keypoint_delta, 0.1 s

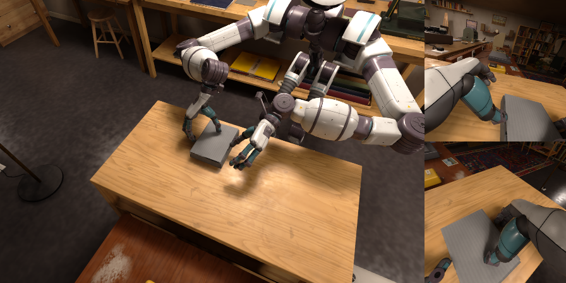R -33 782 663, 31 89 -34, -95 25 -20, 90, tips 21 3 153, 30 113 155, 6 113 154. L 80 756 542, -73 66 -14, 3 24 97, 89, tips 24 -4 153, 30 -113 155, 6 -113 154. Base. Camera 1685, 0 78 62, 100 1 0

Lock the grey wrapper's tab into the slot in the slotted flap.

R499501500496501499504498501t499501500i500500500m500500500 L500499500500501504500499496t498501500i500500500m500500500 B500500500
